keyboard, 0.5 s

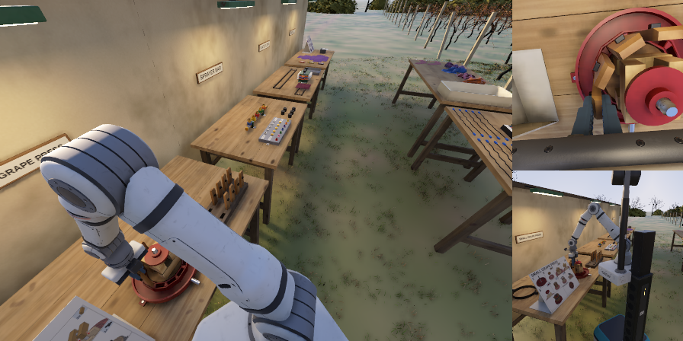R -397 699 255, 0 100 0, 38 0 93, 11. Base. Camera 844, 0 67 75, 100 0 0

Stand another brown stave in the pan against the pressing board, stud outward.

> f1 z15
